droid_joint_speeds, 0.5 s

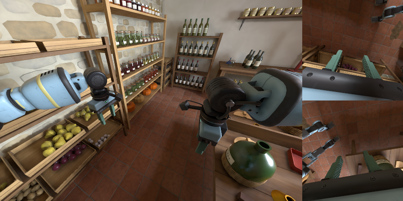R joints 128 46 -98 124 -77 87 10, 385 -178 300, 1 0 -100, 92 -40 1, 56. L joints 115 39 -89 91 94 -94 -63, 533 214 282, 0 0 -100, -91 42 0, 56. Torso joints 460. Base. Camera 167 1 636, 83 0 -56, 0 -100 0

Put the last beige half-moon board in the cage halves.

[0.00, 0.00, 0.00, 0.00, 0.00, 0.00, 0.00, 0.49, 0.00, 0.00, 0.00, 0.00, 0.00, 0.00, 0.00, 0.49, 0.000, 0.238, 0.064, -0.478]
